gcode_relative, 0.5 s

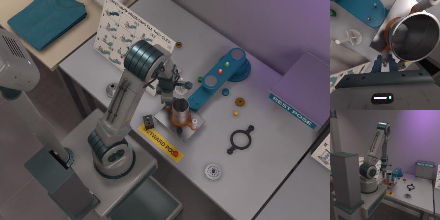R 404 34 113, 0 0 -100, -77 -64 0, 19. Base. Camera -160 -522 1555, 32 33 -89, 68 -73 -3

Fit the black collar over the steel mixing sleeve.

G91 G1 X0.8 Y-0.1 Z4.4 A0.1 B0.4 C0.0 S29.7
